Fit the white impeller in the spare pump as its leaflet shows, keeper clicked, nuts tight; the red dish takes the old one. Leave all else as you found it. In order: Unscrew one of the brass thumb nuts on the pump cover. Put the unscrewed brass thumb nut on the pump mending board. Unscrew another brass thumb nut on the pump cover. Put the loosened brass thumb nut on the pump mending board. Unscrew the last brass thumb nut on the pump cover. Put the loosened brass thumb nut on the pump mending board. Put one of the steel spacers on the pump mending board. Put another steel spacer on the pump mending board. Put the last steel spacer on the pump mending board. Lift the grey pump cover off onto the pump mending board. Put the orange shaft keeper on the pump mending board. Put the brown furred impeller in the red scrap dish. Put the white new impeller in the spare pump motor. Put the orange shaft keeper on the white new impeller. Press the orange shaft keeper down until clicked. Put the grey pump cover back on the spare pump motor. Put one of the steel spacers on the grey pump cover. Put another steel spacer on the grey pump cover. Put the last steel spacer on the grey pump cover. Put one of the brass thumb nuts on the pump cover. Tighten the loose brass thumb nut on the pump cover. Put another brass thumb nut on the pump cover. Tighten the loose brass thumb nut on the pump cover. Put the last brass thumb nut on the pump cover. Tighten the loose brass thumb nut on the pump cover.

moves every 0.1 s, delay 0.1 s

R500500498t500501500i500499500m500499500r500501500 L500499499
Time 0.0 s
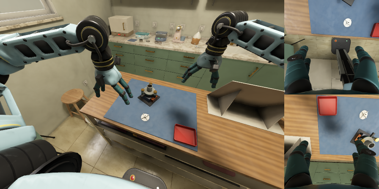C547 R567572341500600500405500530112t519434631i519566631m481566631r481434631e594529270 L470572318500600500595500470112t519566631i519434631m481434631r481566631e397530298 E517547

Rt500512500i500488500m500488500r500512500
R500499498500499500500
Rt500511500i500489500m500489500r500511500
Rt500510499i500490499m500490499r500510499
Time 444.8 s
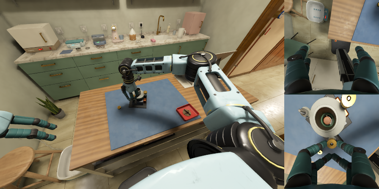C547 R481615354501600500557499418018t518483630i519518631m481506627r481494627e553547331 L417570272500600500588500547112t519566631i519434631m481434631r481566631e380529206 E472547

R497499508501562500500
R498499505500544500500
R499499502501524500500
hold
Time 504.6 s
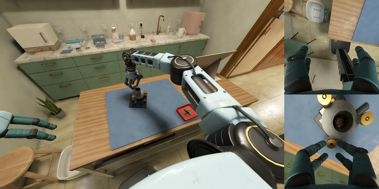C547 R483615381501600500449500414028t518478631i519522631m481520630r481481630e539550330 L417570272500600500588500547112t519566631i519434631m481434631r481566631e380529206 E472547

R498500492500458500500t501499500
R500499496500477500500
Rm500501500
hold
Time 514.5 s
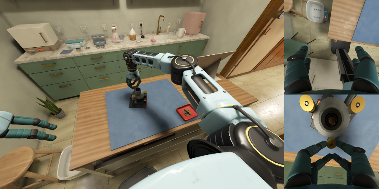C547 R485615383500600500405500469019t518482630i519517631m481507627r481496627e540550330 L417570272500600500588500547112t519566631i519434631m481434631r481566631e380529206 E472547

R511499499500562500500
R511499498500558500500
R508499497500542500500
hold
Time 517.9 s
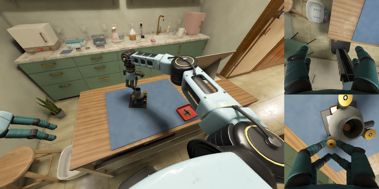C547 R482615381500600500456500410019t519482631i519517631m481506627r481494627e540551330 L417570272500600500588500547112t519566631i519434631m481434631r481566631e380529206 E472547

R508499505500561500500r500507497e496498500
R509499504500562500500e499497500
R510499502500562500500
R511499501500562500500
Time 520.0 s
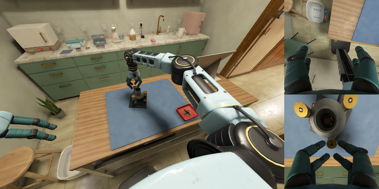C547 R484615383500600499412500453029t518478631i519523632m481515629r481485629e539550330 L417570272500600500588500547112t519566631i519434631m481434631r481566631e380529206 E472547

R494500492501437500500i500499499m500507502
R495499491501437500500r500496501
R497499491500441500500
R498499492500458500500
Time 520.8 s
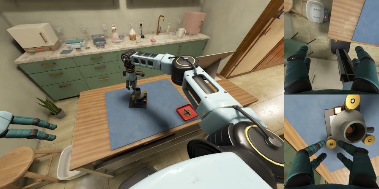C547 R482615380501600500485500401028t518478631i519522631m481522631r481478631e540551330 L417570272500600500588500547112t519566631i519434631m481434631r481566631e380529206 E472547

R501499499
R501499499500501500500t500505500i500496500m500496500r500504500
hold
R501499499500502500500t500505500
R501499499500502500500t501500500i500496500m500496500r500504500
R501499499500502500500t500499500i500496501m500496501r500504501
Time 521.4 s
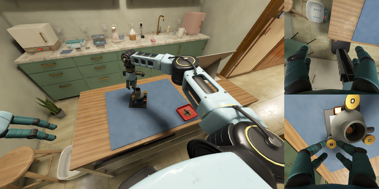C547 R482615380501600500484500401021t518481631i519519631m481519631r481482631e540551330 L417570272500600500588500547112t519566631i519434631m481434631r481566631e380529206 E472547

R501499499500502500500i500501500
R502499501500513500500t500506498i500495498m500495498r500505498
R503500504500531500500t500511497i500487495m500489495r500511495
R504500506500548500500t500515495i500481492m500484492r500516492
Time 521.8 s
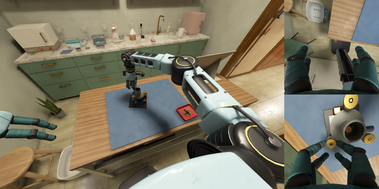C547 R482615380501600500475500403020t518482631i519518631m481514630r481486631e540551330 L417570272500600500588500547112t519566631i519434631m481434631r481566631e380529206 E472547

R506500507500558500500t500513495i500481492e495499498
R507499506500561500500t500514495i500480492m500491496r500509496e497498498
R509499505500562500500e499498499
R510499503500562500500e502498500
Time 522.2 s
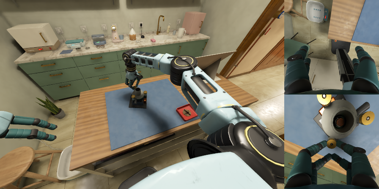C547 R484615383501600500422500438018t518483631i519517631m481506627r481494627e539550330 L417570272500600500588500547112t519566631i519434631m481434631r481566631e380529206 E472547

R510499502500562500500
R511499500500562500500
R511499498500562500500
R509499497500551500500
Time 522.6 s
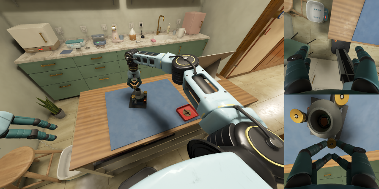C547 R487615383500600499400500504018t518484631i519517631m481506627r481494627e542550330 L417571272500600500588500547112t519566631i519434631m481434631r481566631e380529206 E472547

R506499498500532500500
hold
hold
hold
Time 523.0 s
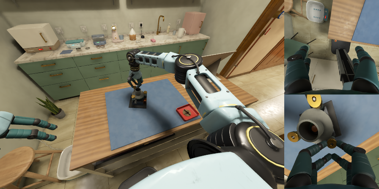C547 R488615383500600499408500540018t518484631i519517631m481506627r481494627e543549331 L417571272500600500588500547112t519566631i519434631m481434631r481566631e380529206 E472547

hold
Rt500509497i500484494m500494498r500506498
R500499499500496500500t500503499i500495498m500498499r500502499
R498499500500479500500t500499500i500501500m500501500r500499500
R495500500500460500500t500497500i500503500m500503500r500497500
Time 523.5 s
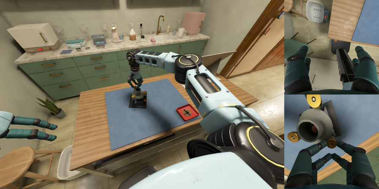C547 R488615383500600499406501534020t518483631i519518631m481507627r481493628e543549331 L417571272500600500588500547112t519566631i519434631m481434631r481566631e380529206 E472547

R492500499500445500500t500495500i500505500m500505500r500495500
R491500498501439500500t500494500i500505500m500510502r500489502
R491499496501437500500t500497500i500504500m500511503r500488503
R491499495501437500500i500501500m500510503r500490503
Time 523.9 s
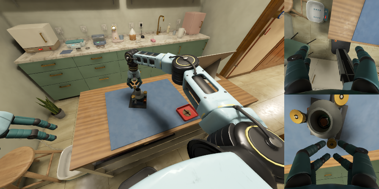C547 R485615383501600500405500470030t518477631i519524631m481515629r481485629e540550330 L417571272500600500588500547112t519566631i519434631m481434631r481566631e380529206 E472547

R493499493500437500500i500499500m500507502r500493502
R494500492500437500500
R495500491500437500500
R497499490500441500500
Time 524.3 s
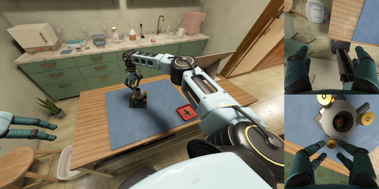C547 R483616381501600500449500414030t518477631i519523631m481521631r481479631e539551330 L417571272500600500588500547112t519566631i519434631m481434631r481566631e380529206 E472547

R498499492500458500500m500501500
R500499495500477500500r500499500
hold
hold
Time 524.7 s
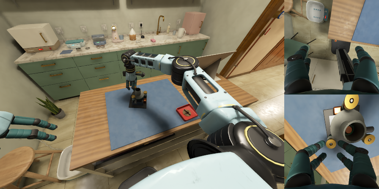C547 R482615379501600500485500401029t518477631i519523631m481522631r481478631e540551330 L417571272500600500588500547112t519566631i519434631m481434631r481566631e380529206 E472547

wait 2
R501499499500501500500t500505500i500495500m500496500r500504500
R501499500500502500500
Ri500495500m500496500r500504500
R501499499500502500500t500499500i500495500m500496500r500504500
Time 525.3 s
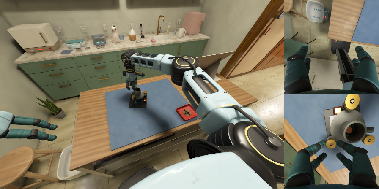C547 R482615380501600500484500401022t518481631i519519631m481519631r481480631e540551330 L417571272500600500588500547112t519566631i519434631m481434631r481566631e380529206 E472547

R501499499500502500500i500499500m500496500r500504500
R501499499500505500500t500503499i500496499m500498499r500503499
R502500502500522500500t500509498i500489496m500492497r500509497
R503500505500540500500t500513496i500482493m500485494r500515494
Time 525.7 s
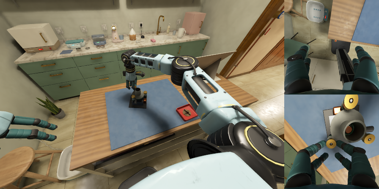C547 R482615380501600500479500402021t518481631i519518631m481516630r481484630e540551330 L417571272500600500588500547112t519566631i519434631m481434631r481566631e380529206 E472547

R505500507500554500500t500513495i500481491m500484493r500516493
R507499507500560500500t500514495i500480492
R508499506501562500500m500492497e499497500 Le500500500
R510499504501562500500r500507497e502496500
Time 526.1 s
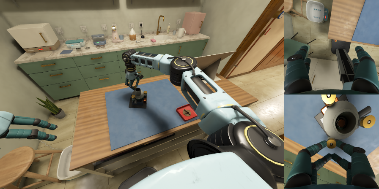C547 R483616382501600499428500431018t518483630i519516631m481506627r481494627e539551330 L417571272500600500588500547112t519566631i519434631m481434631r481566631e380529206 E472547

R510499503500562500500e504497499
R511500501500562501500e506497501
R511499499500562500500
R511499498500559500500
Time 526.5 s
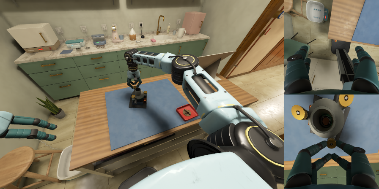C547 R486615384500600500400500496018t518483630i519517631m481506627r481494627e541549330 L417570272500600500588500547112t519566631i519434631m481434631r481566631e380529206 E472547

R508499497500542500500
hold
R502499498500508500500
hold
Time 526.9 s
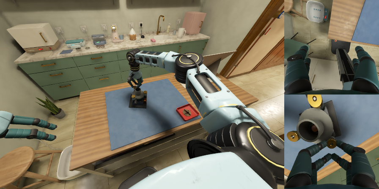C547 R488615383500600500408500540018t518483630i519517631m481506627r481494627e544548331 L417570272500600500588500547112t519566631i519434631m481434631r481566631e380529206 E472547

hold
hold
R501500499500499500500t500506498i500489496m500496498r500504498
R501500499500495500500t500499500i500499500m500501500r500501500
R498499500500478500500t500498500i500502500m500502500r500498500
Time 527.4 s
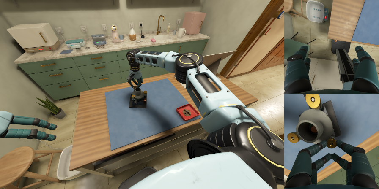C547 R488615383500600500408500540018t518483630i519517631m481506627r481493627e543548331 L417570272500600500588500547112t519566631i519434631m481434631r481566631e380529206 E472547

R495499500500460500500t500496500i500504500m500504500r500496500
R492500499500445500500t500496500i500504500m500504500r500495500
R491500498500439500500
R491499496501438500500t500499500
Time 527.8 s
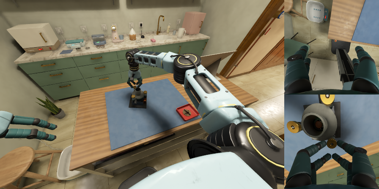C547 R486615383500600499400500496027t518479631i519522632m481510627r481490627e541550330 L417570272500600500588500547112t519566631i519434631m481434631r481566631e380529206 E472547

R491499495501437500500m500508502r500493502
R492499493501437500500m500509503r500491503
R494500492500437500500m500509503r500491503
R495500491500437500500t500499500m500507502
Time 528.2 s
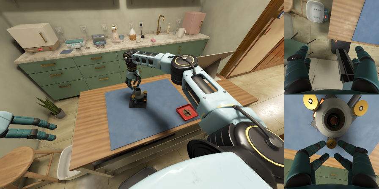C547 R483615382500600500428500431028t518478631i519523632m481517629r481483629e539550330 L417570272500600500588500547112t519566631i519434631m481434631r481566631e380529206 E472547

R497500491500441500500r500496501
R498499493500458500500
R500499495500477500500
hold
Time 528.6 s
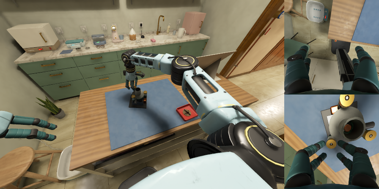C547 R482615380500600500481500402029t518477631i519523632m481522631r481478631e540551330 L417570272500600500588500547112t519566631i519434631m481434631r481566631e380529206 E472547

hold
hold
hold
R501499499500501500500t500504500i500494499m500496500r500504500
R501499499500502500500
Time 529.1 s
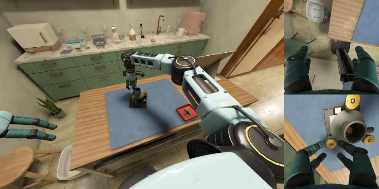C547 R482615379501600500485500401028t518478631i519522632m481522631r481478631e540550330 L417570272500600500588500547112t519566631i519434631m481434631r481566631e380529206 E472547

Rm500496500r500504500
R501499499500502500500t500499500i500495500m500496500r500504500
R501499499500502500500i500501500m500496500r500504500
R501499500500505500500t500503499i500495499m500496499r500504499
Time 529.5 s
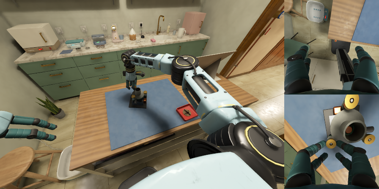C547 R482615380501600500482500402023t518479631i519518631m481517631r481483631e540550330 L417570272500600500588500547112t519566631i519434631m481434631r481566631e380529206 E472547

R502500503500522500500t500509497i500488495m500490496r500510496
R504500505500540500500t500513496i500481492m500484493r500516493
R506500507501554500500t500512496i500481492
R507499507501560500500t501512496i500481492m500490495r500510495
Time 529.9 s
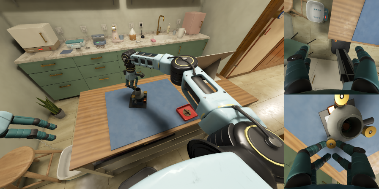C547 R483615381501600500449500414018t518482630i519516630m481506627r481494627e539551330 L417570272500600500588500547112t519566631i519434631m481434631r481566631e380529206 E472547

R509499506500562500500m500493497r500507497
R510499505500562500500
R511499503500562500500
R511499501500562500500e505496500
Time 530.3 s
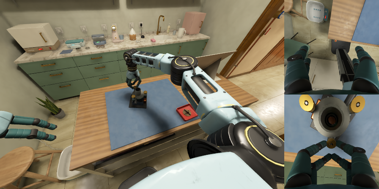C547 R485615383501600500405500469018t519482630i519516631m481506627r481494627e540551330 L417570272500600500588500547112t519566631i519434631m481434631r481566631e380529206 E472547

R512499499500562500500e508495500
R511499497500558500500e507495501
R508499497500542500500
hold
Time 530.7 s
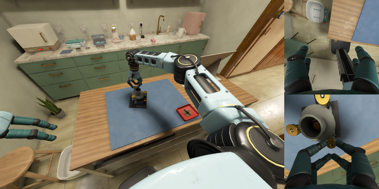C547 R488616383500600500406500534018t519482630i519517631m481506627r481494627e543549330 L417570272500600500588500547112t519566631i519434631m481434631r481566631e380529206 E472547

hold
R502499498
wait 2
Rt500506498i500490496m500496498r500504498
R501499498500495500500t500499500i500499500m500499500r500499500
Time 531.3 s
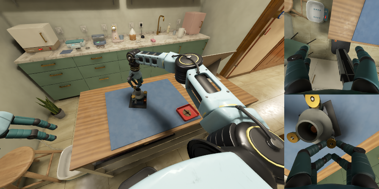C547 R489616383500600500409500541018t519483630i519517631m481506627r481494627e544549330 L417571272500600500588500547112t519566631i519434631m481434631r481566631e380529206 E472547

R498499499500478500500t500498500i500502500m500502500r500498500
R495499500500459500500t500496500i500503500m500504500r500496500
R492500499500445500500
R491500498500439500500
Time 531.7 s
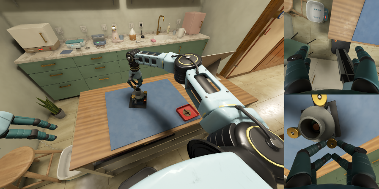C547 R487616383500600499401500514025t519480630i519521631m481508627r481491627e541550330 L417571272500600500588500547112t519566631i519434631m481434631r481566631e380529206 E472547

R491500496500438500500t500501500
R491499495501437500500t500500501i500501500m500508502r500493502
R492499494501437500500m500510503r500491503
R494499492500437500500t500499501m500510503r500490503
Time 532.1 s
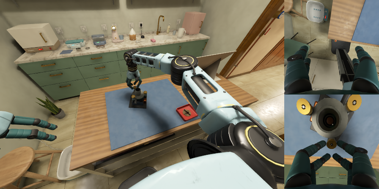C547 R484616383501600500417500445026t519479630i519521631m481513628r481487628e539551330 L417571272500600500588500547112t519566631i519434631m481434631r481566631e380529206 E472547

R495499491500437500500t500499500i500501500m500507502
R497499490500441500500r500495501
R498499492500458500500t500499500m500503501r500497501
R500500495500477500500
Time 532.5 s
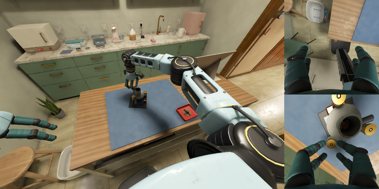C547 R482616380501600500472500404028t519478631i519522631m481521630r481479630e540551330 L417571272500600500588500547112t519566631i519434631m481434631r481566631e380529206 E472547

hold
hold
hold
hold
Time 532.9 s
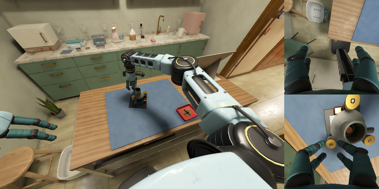C547 R482616379501600500485500401029t519477631i519522631m481522631r481478631e540551330 L417571272500600500588500547112t519566631i519434631m481434631r481566631e380529206 E472547

R501499499500501500500t500505500i500495500m500495500r500505500
R501499499500502500500
hold
R501499499500502500500t500499500i500495500m500495500r500505500
R501499499500502501500t500503499i500496499m500497499r500503499
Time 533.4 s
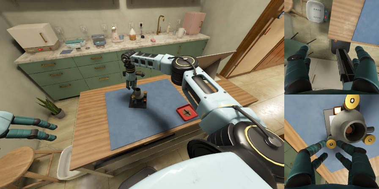C547 R482616380501600500483500401023t519480631i519519631m481517631r481483631e540551330 L417571272500600500588500547112t519566631i519434631m481434631r481566631e380529206 E472547

R501499500500506501500t500508497i500489496m500490496r500510496
R502499503500522500500t500514495i500483492m500485493r500515493
R503499505500540500500t500514495i500481492m500484493r500515493
R505499506500554500500t500514495i500480492r500511495
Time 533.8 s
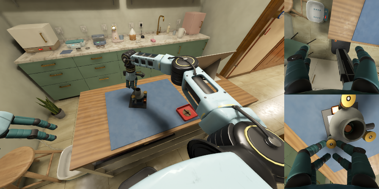C547 R482616381500600500463500407019t519482630i519517631m481506626r481494626e539551330 L417571272500600500588500547112t519566631i519434631m481434631r481566631e380529206 E472547

R507499506500560500500m500493497r500507497
R509499505500561500500
R510499504500562500500
R510499503500562500500e501496500
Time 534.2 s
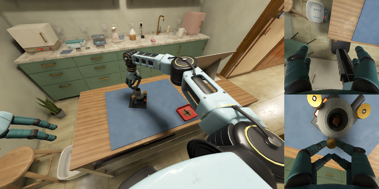C547 R484616383500600500412500452019t519482630i519517631m481506627r481494627e540551330 L417571272500600500588500547112t519566631i519434631m481434631r481566631e380529206 E472547

R511499501500562500500
R511499499500562500500
R511499498500559500500
R508499498500542500500
